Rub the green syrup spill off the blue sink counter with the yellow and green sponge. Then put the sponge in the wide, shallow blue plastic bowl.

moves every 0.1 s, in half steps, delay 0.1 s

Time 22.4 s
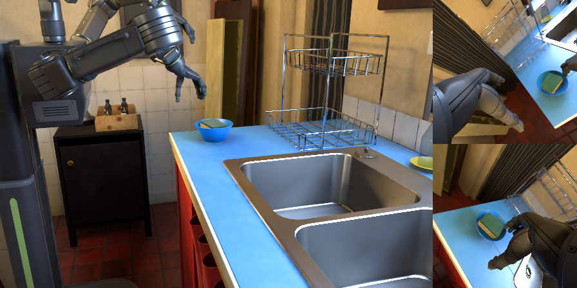C518 R479560557500600500582500557072t513497605i518581606m503581606r489581602l477581589e469505469 L468517600500600500403500476081t513510603i518411604m503410605r489410602l476412586e388484645

hold
hold
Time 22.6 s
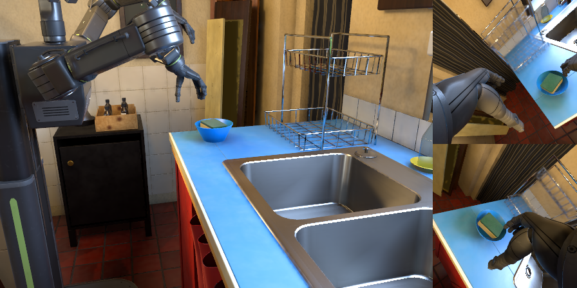C518 R479561557500600500582500557072t513497605i518581606m503581606r489581602l477581589e469505469 L468517600500600500403500476081t513510603i518411604m503410605r489410602l476412586e388484645

hold
hold
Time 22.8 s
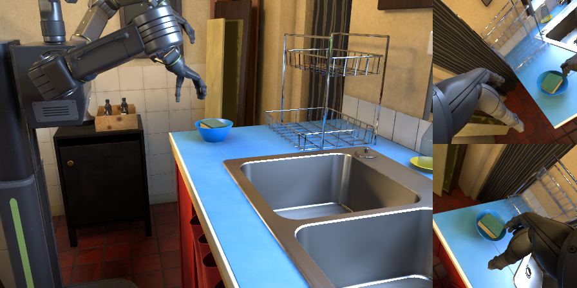C518 R479561557500600500582500557072t513497605i518581606m503581606r489581602l477581589e469505469 L468517600500600500403500476081t513510603i518411604m503410605r489410602l476412586e388484645

hold
hold
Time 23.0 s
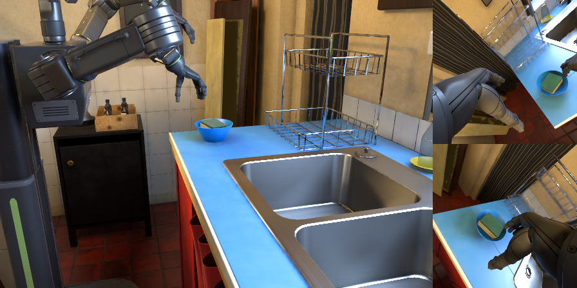C518 R479561557500600500582500557072t513497605i518581606m503581606r489581602l477581589e469505469 L468517600500600500403500476081t513510603i518411604m503410605r489410602l476412586e388484645

hold
hold
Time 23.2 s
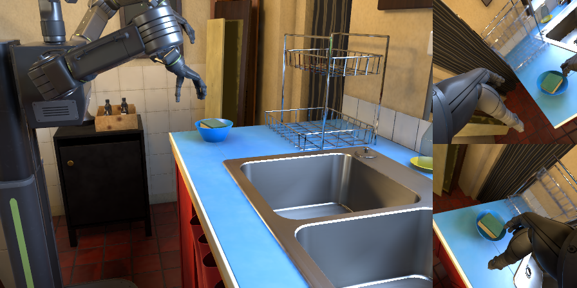C518 R479561557500600500582500557072t513497605i518581606m503581606r489581602l477581589e469505469 L468517600500600500403500476081t513510603i518411604m503410605r489410602l476412586e388484645

done
